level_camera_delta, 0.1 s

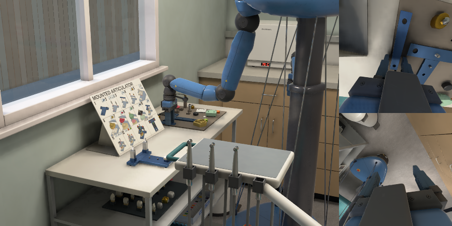R 771 680 2658, 0 100 0, 82 0 57, 94. L -5 741 2286, 0 100 0, 43 0 90, 36. Base. Camera 1563, 0 29 96, 100 1 0

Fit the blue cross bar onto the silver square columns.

R500500500 L500499500500500500479 B500500500
